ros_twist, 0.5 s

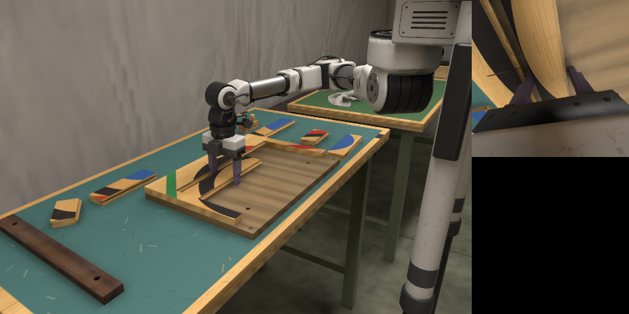R 639 75 33, 0 -1 -100, -100 1 0, 68. Base. Camera 46 816 488, 55 -74 -39, -81 -59 -3

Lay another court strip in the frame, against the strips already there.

twist: {linear: {x: -0.005, y: 0.000, z: 0.010}, angular: {x: 0.01, y: -0.21, z: 0.02}}
gripper: {position: 0.068}
cmd_vel: {linear: {x: 0.000, y: 0.000}, angular: {z: 0.000}}
